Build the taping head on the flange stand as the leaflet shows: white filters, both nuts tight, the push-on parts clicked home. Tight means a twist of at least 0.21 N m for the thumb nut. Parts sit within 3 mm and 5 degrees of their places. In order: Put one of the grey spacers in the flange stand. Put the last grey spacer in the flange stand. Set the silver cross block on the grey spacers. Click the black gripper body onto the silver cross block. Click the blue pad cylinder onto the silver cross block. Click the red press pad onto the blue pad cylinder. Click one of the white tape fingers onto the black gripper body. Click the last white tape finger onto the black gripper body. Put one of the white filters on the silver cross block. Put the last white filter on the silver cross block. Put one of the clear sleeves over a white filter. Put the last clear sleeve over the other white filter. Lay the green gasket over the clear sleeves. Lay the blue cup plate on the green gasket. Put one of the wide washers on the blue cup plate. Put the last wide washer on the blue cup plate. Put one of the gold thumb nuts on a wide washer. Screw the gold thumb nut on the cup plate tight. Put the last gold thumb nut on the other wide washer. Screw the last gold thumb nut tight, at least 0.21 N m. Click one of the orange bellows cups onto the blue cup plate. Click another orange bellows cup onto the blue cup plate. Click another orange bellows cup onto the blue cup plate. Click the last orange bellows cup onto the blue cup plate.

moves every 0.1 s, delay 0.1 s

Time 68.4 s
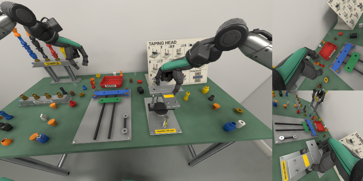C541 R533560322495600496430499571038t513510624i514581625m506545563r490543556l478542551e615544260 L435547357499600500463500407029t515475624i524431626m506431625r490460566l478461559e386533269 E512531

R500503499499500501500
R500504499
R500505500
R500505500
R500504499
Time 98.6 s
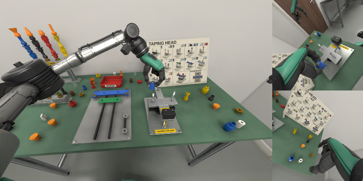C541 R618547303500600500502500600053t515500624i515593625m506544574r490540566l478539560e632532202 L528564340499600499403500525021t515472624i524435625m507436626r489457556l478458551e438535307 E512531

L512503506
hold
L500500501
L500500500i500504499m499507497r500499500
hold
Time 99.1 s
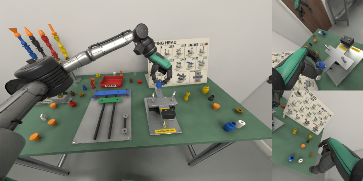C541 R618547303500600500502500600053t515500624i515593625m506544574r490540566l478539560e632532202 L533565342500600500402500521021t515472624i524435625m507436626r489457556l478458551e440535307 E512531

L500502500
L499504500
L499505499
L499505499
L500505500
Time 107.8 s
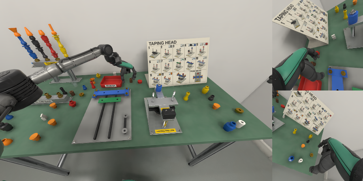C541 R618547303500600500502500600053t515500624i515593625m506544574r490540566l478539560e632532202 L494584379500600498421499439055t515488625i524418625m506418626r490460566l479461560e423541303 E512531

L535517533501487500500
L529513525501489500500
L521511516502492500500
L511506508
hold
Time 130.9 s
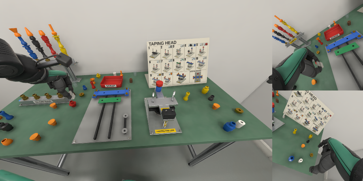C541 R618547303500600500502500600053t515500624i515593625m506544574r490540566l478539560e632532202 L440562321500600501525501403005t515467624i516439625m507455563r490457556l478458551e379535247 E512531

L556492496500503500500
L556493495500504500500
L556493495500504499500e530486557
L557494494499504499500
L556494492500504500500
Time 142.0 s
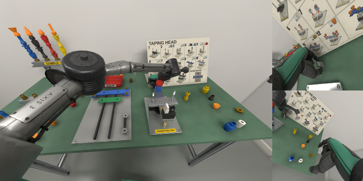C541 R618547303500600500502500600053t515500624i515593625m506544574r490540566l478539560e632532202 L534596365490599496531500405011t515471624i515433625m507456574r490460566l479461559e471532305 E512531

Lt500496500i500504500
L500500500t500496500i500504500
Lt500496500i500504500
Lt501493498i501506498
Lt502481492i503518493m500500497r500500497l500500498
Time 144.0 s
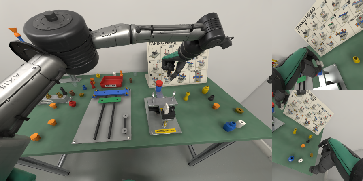C541 R618547303500600500502500600053t515500624i515593625m506544574r490540566l478539560e632533202 L547556336490599499516501401004t515465623i516437625m507455563r490458556l478458551e470511301 E512531

L500481446499504500500e494484495
L493487445499504500500e490485496
L488492446499505500500e486479493
L482500449499504500500e484479493
L479509454499504501500e484480492
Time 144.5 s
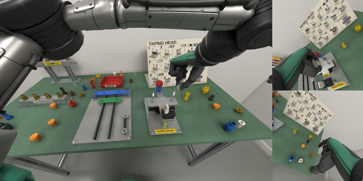C541 R618547303500600500502500600053t515500624i515593625m506544574r490540566l478539560e632532202 L542552311490600500509501400004t516465623i516437625m507455562r490457556l478458551e464501298 E512531

L482516469499503501500e488488495
L489520484499502500500e493498500
L495514494
hold
hold
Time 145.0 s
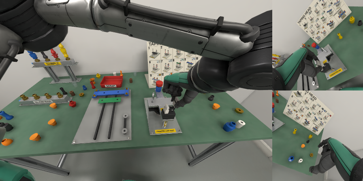C541 R618547303500600500502500600053t515500624i515593625m506544574r490540566l478539560e632532202 L537559302490599500506500400004t516465623i516437625m507455562r490457556l478458551e461498297 E512531

hold
L500500500
L500503500
L499505500
L498505499
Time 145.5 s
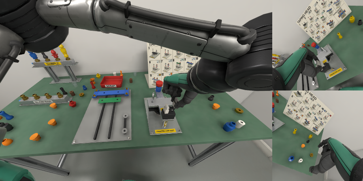C541 R618547303500600500502500600053t515500624i515593625m506544574r490540566l478539560e632532202 L537560302490599499506500400004t516465623i516437625m507455562r490457556l478458551e461499297 E512531

L498504500500501500500
L499505500
L499505500
L499505499
L498505499
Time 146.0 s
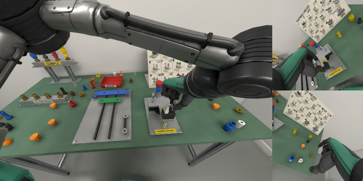C541 R618547303500600500502500600053t515500624i515593625m506544574r490540566l478539560e632532202 L536563302490599500505500400004t516465623i516437625m507455562r490457556l478458551e461500298 E512531

L499505500
L499505500
L500505500
L500505500
L500505500
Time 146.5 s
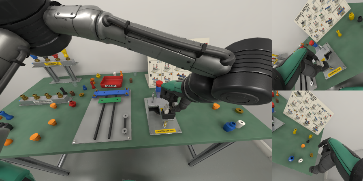C541 R618547303500600500502500600053t515500624i515593625m506544574r490540566l478539560e632532202 L536565302490599500505500400004t516465623i516437625m507455562r490457556l478458551e461501298 E512531

L500506499
L500505499
L500505500
L500505500
L500499500
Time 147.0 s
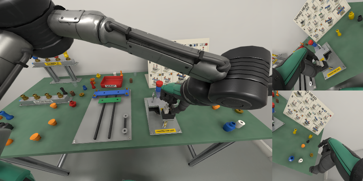C541 R618547303500600500502500600053t515500624i515593625m506544574r490540566l478539560e632533202 L536567302490599500505500400004t515465623i516437625m507455562r490457556l478458551e461502299 E512531

hold
hold
hold
hold
hold
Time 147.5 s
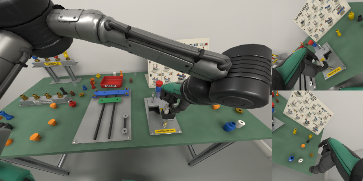C541 R618547303500600500502500600053t515500624i515593625m506544574r490540566l478539560e632532202 L536566302490599500505500400004t516465623i516437625m507455562r490457556l478458551e461502299 E512531

L500504500t504468484i506534482
L500507499t505466483i507536481
L500508499
L500509500
L500510500
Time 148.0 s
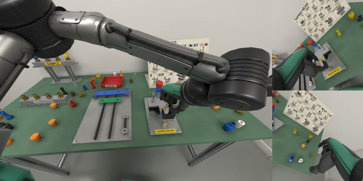C541 R618547303500600500502500600053t515500624i515593625m506544574r490540566l478539560e632533203 L536567302490600500505501400004t515465623i515437625m507455562r490457556l478458551e462502299 E512531

L500510500t505464482i507535482
L500510500
L500510500
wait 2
L500510500
L500511500
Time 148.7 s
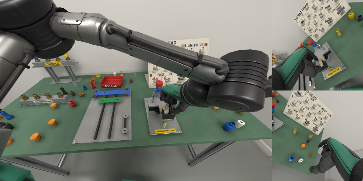C541 R618547303500600500502500600053t515500624i515593625m506544574r490540566l478539560e632533203 L536568302490600501505501400004t514465623i515437625m507455562r490457556l478458551e462502299 E512531

L500512500
L499512500
hold
hold
L500504500
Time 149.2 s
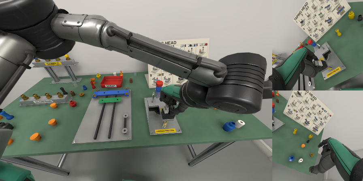C541 R618547303500600500502500600053t515500624i515593625m506544574r490540566l478539560e632533203 L536569302490600501505501400004t513465623i515437625m507455562r490457556l478458551e462503300 E512531

L500499500
L500499500
hold
hold
hold
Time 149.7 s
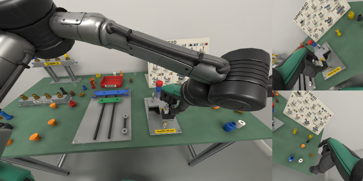C541 R618547303500600500502500600053t515500624i515593625m506544574r490540566l478539560e632532202 L536568302490599500505500400004t514465623i516437625m507455562r490457556l478458551e461502299 E512531

Lt505472488i505528488
L500500500t501490497i501510497
Lt500501500i500499500
L500501500t500501500
Lt500501500i501499500
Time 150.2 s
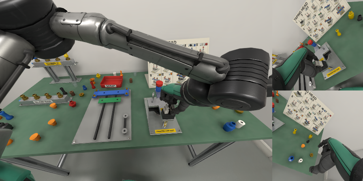C541 R618547303500600500502500600053t515500624i515593625m506544574r490540566l478539560e632532202 L536568302490599500505500400006t513467624i515435625m507455562r490457556l478458551e461502299 E512531

Lt500502500i500498500
Lt500507500i500494500m500500502r500501501l500501501
Lt501510500i500493500m500501506r500501504l500500503
Lt502507500i500496500m500502507l500501504
Li499500500m500501507r500501507l501502506
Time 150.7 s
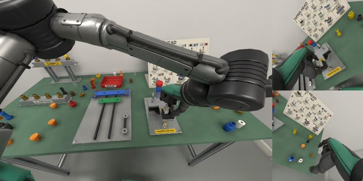C541 R618547303500600500502500600053t515500624i515593625m506544574r490540566l478539560e632532202 L536568302490599500505500400017t514475624i515429625m507456566r490458559l478458553e461502299 E512531

L500499500i500502500m499500506
L500493500i500502500r500501505l500500502
L500486500r500500502l500500502
L499483500m500500502
L499483500r500500501
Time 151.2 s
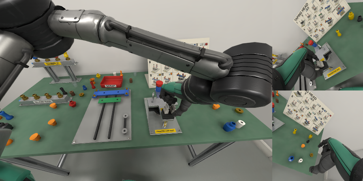C541 R618547303500600500502500600053t515500624i515593625m506544574r490540566l478539560e632532202 L536564302490599500505500400018t515476624i515430625m506457573r490460565l478460558e461501298 E512531

L500483500
L500484500t500499500i500501500
L501490502t500497500i500504500
L503496503e502496497
Lt500497500i500504500
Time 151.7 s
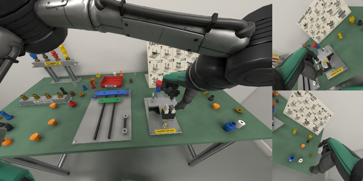C541 R618547303500600500502500600053t515500624i515593625m506544574r490540566l478539560e632533202 L537557302490599499505500400015t515475624i515432625m506457574r490460566l478460559e460499297 E512531

L501500501t500497500i500504500
Li500504500
Lt500497500i500504500
Li500504500
Lt500497500i500504500
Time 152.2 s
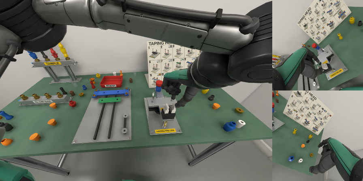C541 R618547303500600500502500600053t515500624i515593625m506544574r490540566l478539560e632532202 L537557303490599500505500400009t515471624i516437625m506457574r490460566l478460559e460498297 E512531

Li500504500
Lt499497500i500504500
Lt499497500i500505500
Li501505500
Lt500497500i501505500
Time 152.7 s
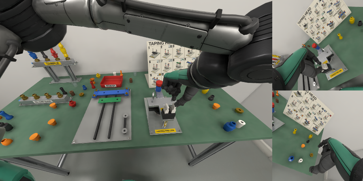C541 R618547303500600500502500600053t515500624i515593625m506544574r490540566l478539560e632532202 L537557303490599500505500400001t515467624i516444626m506457575r490460566l478460559e460498297 E512531

Lt500497501i500505500
Lt500497501i500504500
Lt500496500
Lt500494500
L500502500t500494500
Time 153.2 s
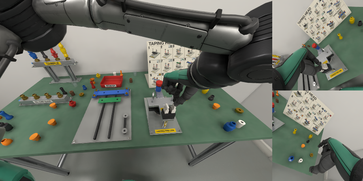C541 R618547303500600500502500600053t515500624i515593625m506544574r490540566l478539560e632532202 L537557303490599500505500400000t515463625i517450625m506457575r490460566l478460559e460498297 E512531

L500505500t500496499
L499506499t501496498i501503499m500500499r500500499
L499506499m500500498r500500498l501500499
L500506500t501495499m500500497l501500498
L500506500t500496499r500500498
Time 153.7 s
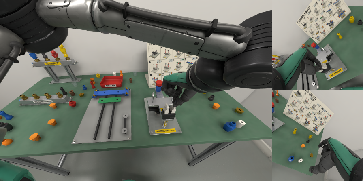C541 R618547303500600500502500600053t515500624i515593625m506544574r490540566l478539560e632532202 L537559303490599500505500400000t515462625i517451625m506457573r490460565l479460559e460499297 E512531

L499499499r500500499
L499499499i500501500
Lt501494498i500502499m500500501l500500501
Lt501491498i500504499
Lt502486496i502511496m500500497r500500497l500500498
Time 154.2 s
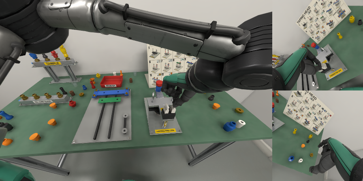C541 R618547303500600500502500600053t515500624i515593625m506544574r490540566l478539560e632532202 L537559303490599500505500400000t515461625i517450625m506457572r490460564l479460558e460499297 E512531

Lt501487496i502515494
L500502500i502512495
L500504500t500495498i497504498m500500497r500500497l501499498
L500506500t502488496i496511495m500500497l501499498
L499508500t504488496i500509496m500500497r500499497l500499498
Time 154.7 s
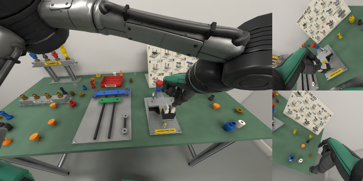C541 R618547303500600500502500600053t515500624i515593625m506544574r490540566l478539560e632532202 L537560303490600500505500400000t512460624i518452625m506457568r490460560l479460555e461500298 E512531

L499509500i502509497m500500497l500500498
L499510500499500501500t504494498i500501499m500499498l500499498
Lt505487495i501511495r499499499
Li501507497m500499499
Lt505486496i501510496r500499499l500500499
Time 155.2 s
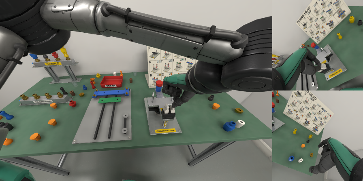C541 R618547303500600500502500600053t515500624i515593625m506544574r490540566l478539560e632533202 L537560303490600500505501400000t511462624i518454624m506456564r490459557l478458552e461500298 E512531

L498510499i501510496m500499499r500499499
Ll500500499
Lr500499499
L497508499
L498503500
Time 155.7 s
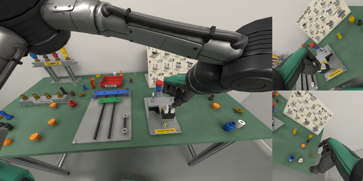C541 R618547303500600500502500600053t515500624i515593625m506544574r490540566l478539560e632532202 L537560303490600500505500400000t511461624i518455624m506455563r490457556l478458551e461500298 E512531

L498499500
L498494500t505496499i499497501m500501503r500501503l501501502
L498492499m500501506r500502505l501502504
L499494499m500501507r500502506l501502505
Lt504489497i501508497m500501504
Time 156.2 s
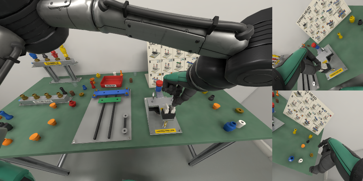C541 R618547303500600500502500600053t515500624i515593625m506544574r490540566l478539560e632532202 L537558303489599499505500400000t512461624i517451625m506456569r490459561l479461555e460499298 E512531

Lt504487496i502511496m500500498r500499499l500499499
Li502510496r500500497l500499498
Lt505493498i501505498r500500497
L500499500t504498500i499499500m500500501r499500500l500500501
Ri501501500m500500501 Lm500500503r500500503l500501502
Rt500497500i502504500m500500512 Li500498500m500500504r500500504l501501503
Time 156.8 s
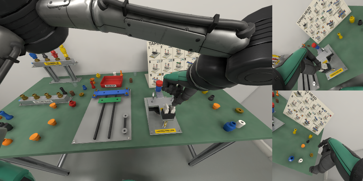C541 R618547303500600500502500600053t515500624i515593625m506544574r490540566l478539560e632532202 L537558303489599499505500400000t511462625i517453624m506456567r490459560l478460554e460499297 E512531

Rt500493500i505508500m499514535 Lt503497499i500497501m500500504r500501504l501501503
Rt500489499i506508500m499537547 Lm500500503l501500503
Rt500491499i507508499m500558538 Lm500500503r500500502l500500502
Rt500494499m501544517 Lt503495499i500501500m500500501
Rm501527502 Lt503493498i501503499r500500499l500500499
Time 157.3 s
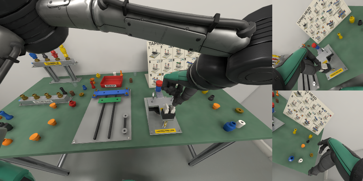C541 R618547303500600500502500600096t515488623i523605625m505595626r490540566l478539560e632532202 L537558303489599499505500400000t512461624i517451625m506456573r490460565l479461559e460499297 E512531

Rm501512499 Lt503491497i501506498m500500497r500500498l500500498
L500500500t504488496i502510496r500500497l501500497
R500503500 L500494500t503497499i500502499m500500497r500500497
R500509500 L500484500m500500497r500500497l501499498
R500513499500499500500 L493475505500501500500i499501499m500500497r500499498l500499498
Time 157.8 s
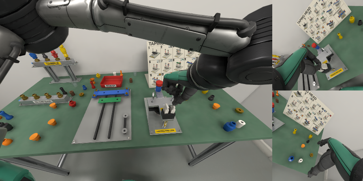C541 R618549303500600500502500600096t515488623i524606624m506606625r490540566l478539560e632532201 L537555303489599499505500400000t512460624i518450625m506456569r490460561l479461555e460498297 E512531

R499514499 L482473513500504499500
R499514499500499500500 L470477522500506498500e457496499
R499515500 L461485528500507498500t502497499
R499515500500499500500 L457491531500508498500i500502500m500500501l500500501
R499515500 L457495531500508498500
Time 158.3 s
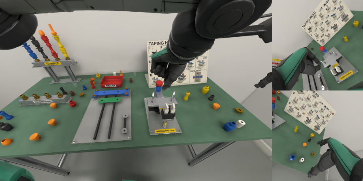C541 R618556303500600500501500600096t515488623i524606624m506606625r490540566l478539560e631532198 L524545313492600500496500400000t512460624i518450625m506456567r490459560l479460554e438499297 E512531

R500515500500499500500t500505501i500495501m500494500 L457496531500508498500
R500514499t500511501i500489501m500489500 L457497531500508499500t502498499i501502499e450518489
R500514499500499500500t500513501i500488501m500488500 L457498532500508499500e453517485
R499515499t500513501i500489500m500488500 L457499531499508498500
R500515500500499500500t500512500i500489500m500488500 L457500531499508498500i500499500r500500501
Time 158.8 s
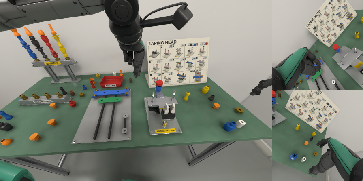C541 R618563302500600500499500600080t515499624i524594626m506595625r490540566l478539560e631531196 L501543329495600501481500402000t512461624i519452625m506456568r490459560l478460555e412509291 E512531

R500515500t500513500i500489500m500488500 L457502532500508498500
R500515500500499500500t500511500i500489500m500488500 L458503531500507498500
R500514499t500502500i500499500m500498500 L459504530500507498500
R500514499t501513498i499494499m500494498r500500498l500501498 L466506525500507499500
R500515499500499500500t500502500i500496500m500496500r500501500l501500500 L475508518500505499500r500500499e488507489
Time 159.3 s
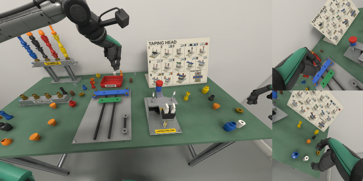C541 R618572302500600500497500600051t515515624i524581626m506581625r490540566l478539559e630531195 L478545347499600500466500406000t512462624i519452624m506456568r490459561l478460555e398520282 E512531

R500515500t500503500r500500501 L486507510500503499500e492503492
R500514500500499500500t500509499i500494500m500494500r500500499l501500500 L494503504500501500500t502497499i500498500e497501497
R500515499t500499500i500499500m500499500r500500501l500500501 Le500503501
R500515499500499501500t500498500i500501500m500501500r501500500
R499515500r500500501l500500501
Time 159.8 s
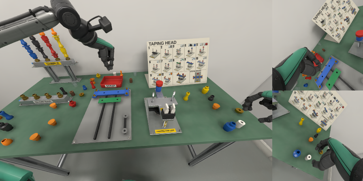C541 R618580302500600500496500600040t515520624i524575626m506575625r490540566l479539560e630531194 L474547349500600500464500407000t512462624i519453624m506456568r490459560l478460555e396521281 E512531

R500514500500499500500
R500514499
R500514499
R500511499500499500500
R499505500
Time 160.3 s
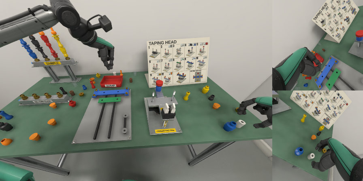C541 R618587302500600500494500600044t515517624i524576626m506576625r490540566l479539560e630531195 L474547349500600500464500407000t512462624i519453624m506456568r490459560l478460555e396521281 E512531

Li501497500
hold
Li500497500
R500504501 Li500497500
R500511502 Li500497500
R500516502 Li500497500
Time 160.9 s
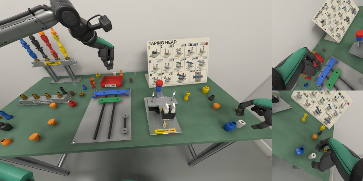C541 R618589303500600500494500600044t515517624i524576626m506576625r490540566l479539560e631531195 L474547349500600500464500407000t512462623i519452625m506456568r490459560l478460555e396521281 E512531

R500517502 Li500497500
R500513501 Li500497500
R501506500 Li500497500
Li500497500
Li500497500
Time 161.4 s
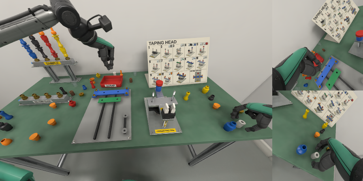C541 R618595303500600500494500600044t515517624i524576626m506576625r490540566l479539560e631532197 L474547349500600500464500407000t512462623i519452625m506456568r490459560l478460555e396521281 E512531

Li500497500
R499500500t500506500i500494500m500494500 Li500497500
R499501500t500512500i500488500m500489500 Li500497500
Rt500512500i500487500m500488500 Lt501498499i500497500
Rt500510500i500494500m500490500 Li500497500
Rt500503500i500495500m500495500 Li500497500
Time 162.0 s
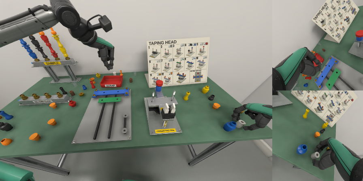C541 R618595303500600500494500600021t515528624i524565626m506565625r490540566l479539560e631532197 L474547349500600500464500407000t512462623i519452625m506456568r490459560l478460555e396521281 E512531

Rt500503500m500497500 Li500497500
Rt500501499i500497499 Li500497500
Rt500505498i499496498m500497498r500500498l500500498 Li500497500
Rt501510497i499495498m500496498r500500497 Li500497500
Ri499495498m500496498l501500497 Lt502497499i500497500
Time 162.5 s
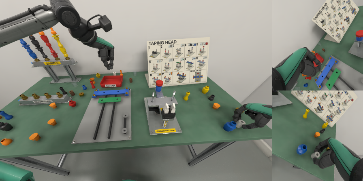C541 R618595303500600500494500600014t515531624i524562625m506560624r490540565l479539559e631532197 L474547349500600500464500407000t512462623i519452625m506456568r490459560l478460555e396521281 E512531

Ri499495499r500500497 Li500497500
Ri499494499r500500497l501501497 Li500497500
Rt501505499i499496499m500498500r500500497 Li500497500
Rr500500497l500500498 Li500497500
Rr500500497l500500498 Li500497500
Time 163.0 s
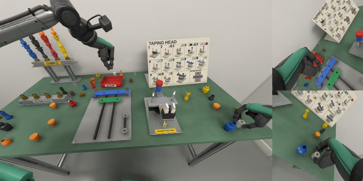C541 R618595303500600500494500600014t515532624i523562625m506560625r490540561l479540555e631532197 L474547349500600500464500407000t512462623i519452625m506456568r490459560l478460555e396521281 E512531

R500494500i500496499l500500498 Li500497500
R500484500 Li500497500
R497471500r500501498l500501498 Li500497500
R492459502t502507499i499495499m500497499 Li500497500
R485454504 Li500497500
